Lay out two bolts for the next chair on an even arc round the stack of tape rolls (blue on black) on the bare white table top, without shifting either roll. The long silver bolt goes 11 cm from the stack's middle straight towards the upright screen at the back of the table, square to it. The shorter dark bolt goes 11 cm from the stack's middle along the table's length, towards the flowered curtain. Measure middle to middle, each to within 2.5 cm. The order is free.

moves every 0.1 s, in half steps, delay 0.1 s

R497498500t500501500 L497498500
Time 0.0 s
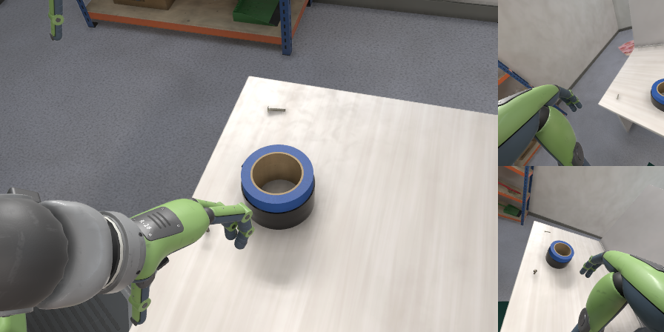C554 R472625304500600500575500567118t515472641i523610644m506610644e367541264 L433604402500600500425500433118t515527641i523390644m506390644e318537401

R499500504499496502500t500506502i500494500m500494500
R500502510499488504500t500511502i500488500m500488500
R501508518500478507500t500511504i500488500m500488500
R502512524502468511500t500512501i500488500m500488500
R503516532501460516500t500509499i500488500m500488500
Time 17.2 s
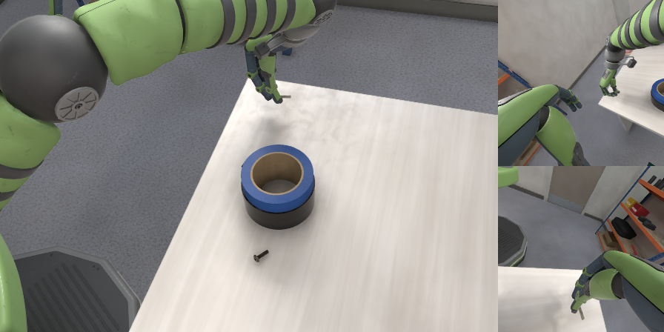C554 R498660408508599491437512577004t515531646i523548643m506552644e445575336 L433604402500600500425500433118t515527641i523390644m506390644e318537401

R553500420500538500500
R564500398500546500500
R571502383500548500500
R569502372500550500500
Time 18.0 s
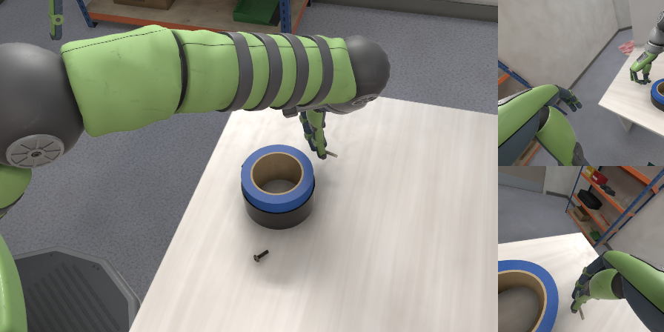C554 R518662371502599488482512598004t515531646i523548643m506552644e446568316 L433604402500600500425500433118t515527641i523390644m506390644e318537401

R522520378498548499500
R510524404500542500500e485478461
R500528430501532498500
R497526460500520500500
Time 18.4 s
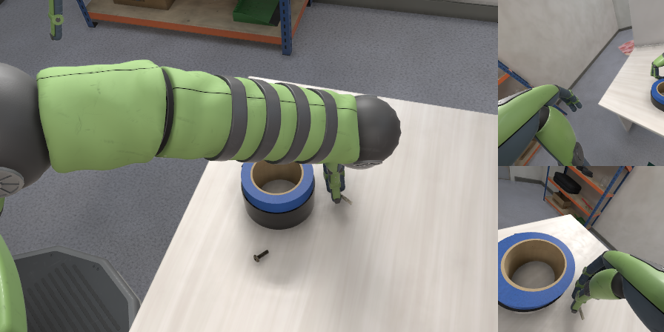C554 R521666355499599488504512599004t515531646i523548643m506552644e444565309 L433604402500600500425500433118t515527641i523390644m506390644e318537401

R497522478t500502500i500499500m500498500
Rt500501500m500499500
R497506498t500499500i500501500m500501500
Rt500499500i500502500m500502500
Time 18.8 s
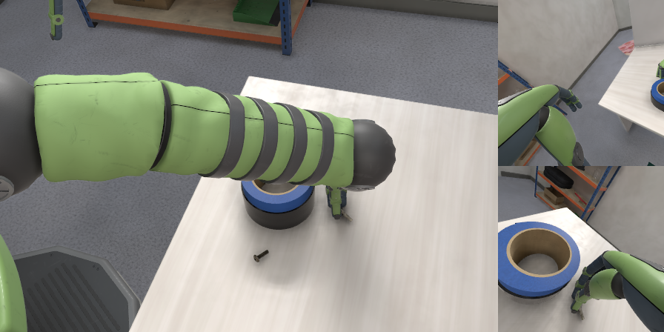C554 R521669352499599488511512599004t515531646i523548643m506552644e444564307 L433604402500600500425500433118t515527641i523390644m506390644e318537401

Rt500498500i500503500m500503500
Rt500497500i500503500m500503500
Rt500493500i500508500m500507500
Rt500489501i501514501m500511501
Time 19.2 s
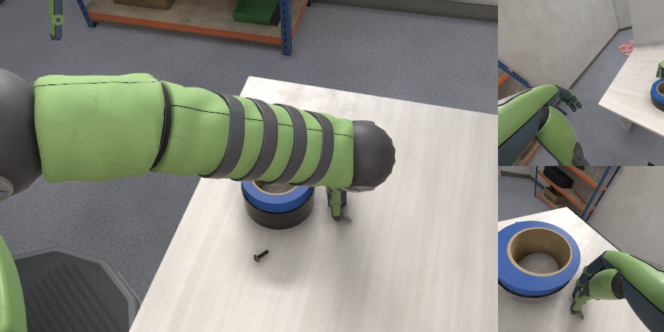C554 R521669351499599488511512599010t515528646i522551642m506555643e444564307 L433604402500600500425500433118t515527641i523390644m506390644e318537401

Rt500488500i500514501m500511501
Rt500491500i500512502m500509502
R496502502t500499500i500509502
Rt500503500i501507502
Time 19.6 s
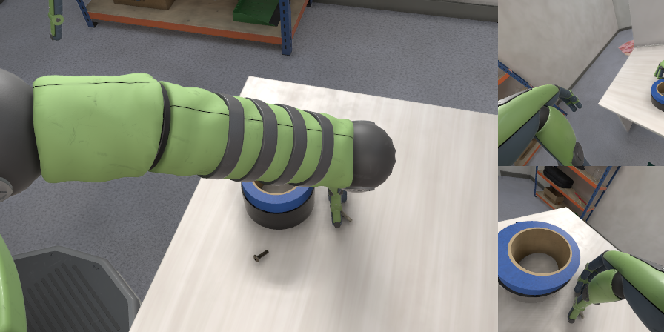C554 R521669351499599488511512599032t515516647i522562643m506563643e444564307 L433604402500600500425500433118t515527641i523390644m506390644e318537401

Rt500504500
hold
Rm500502502
Ri502505503
hold
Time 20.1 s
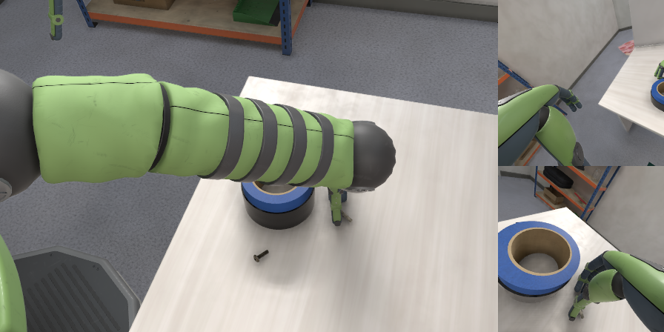C554 R521669351499599488511512599028t515520647i523563643m506563643e444564307 L433604402500600500425500433118t515527641i523390644m506390644e318537401

R496496502t500493500i501513502m501510501
R496482502t500488499i501520501m501516500
R497456500i501521501m501516500
R502426497i500513500m500505500
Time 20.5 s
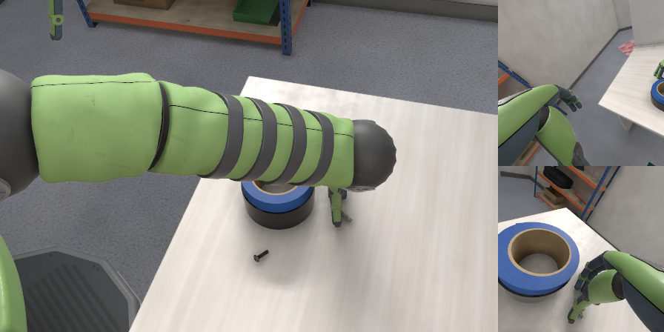C554 R521667351498599488511512599050t515512646i524577645m507576644e443563307 L433604402500600500425500433118t515527641i523390644m506390644e318537401

R510400487i499496500m499497500
R518384476i499490499m499494499
R527386468
R532394461i500496499
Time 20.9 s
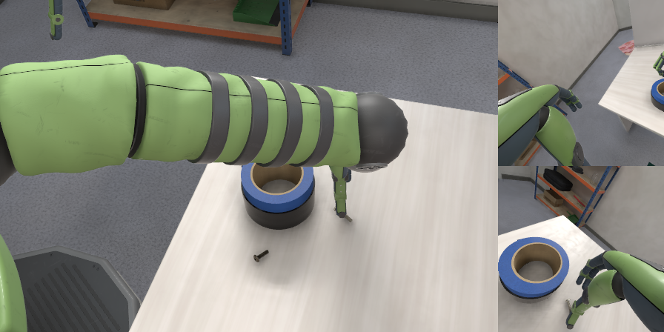C554 R523652349499599488511512599051t515509646i523576644m506575644e439560305 L433604402500600500425500433118t515527641i523390644m506390644e318537401

R532414461
R528434466i500499500
R519456474
R512476484
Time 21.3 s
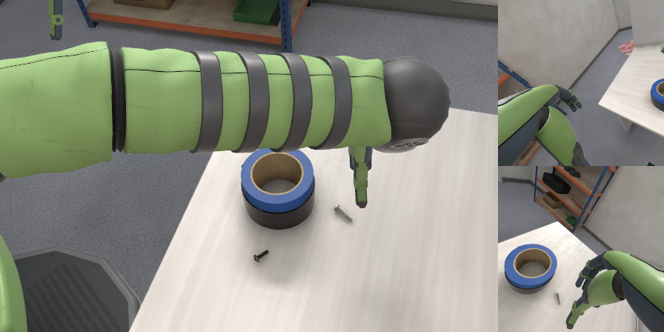C554 R528639343498599488511512599050t515509646i523574644m506574643e440560303 L433604402500600500425500433118t515527641i523390644m506390644e318537401

R503488492
hold
R497496500
hold
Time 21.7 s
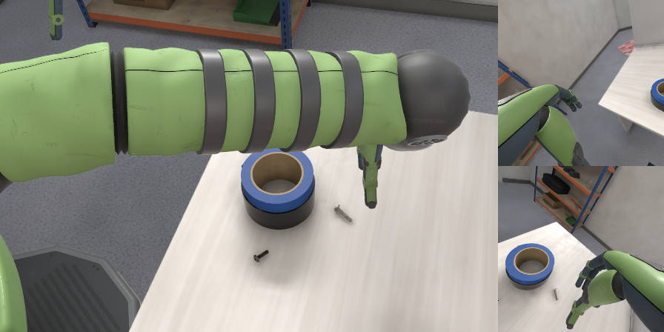C554 R529637342498599488511512599049t515509646i523573644m506574643e441561303 L433604402500600500425500433118t515527641i523390644m506390644e318537401

hold
hold
hold
hold
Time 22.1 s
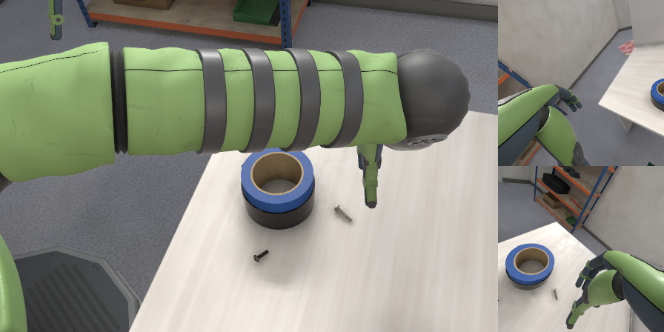C554 R529637342498599488511512599049t515509646i523573644m506574643e441561303 L433604402500600500425500433118t515527641i523390644m506390644e318537401

hold
hold
hold
hold
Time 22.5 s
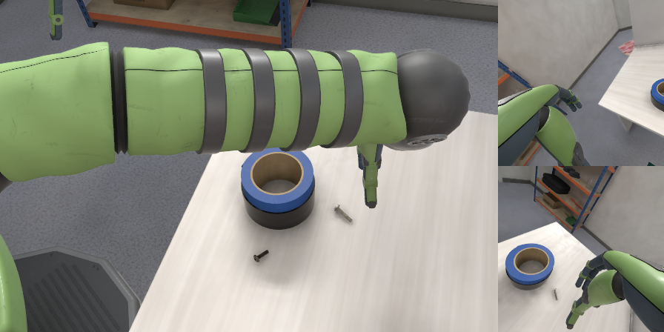C554 R529637342498599488511512599049t515509646i523573644m506574643e441561303 L433604402500600500425500433118t515527641i523390644m506390644e318537401

done
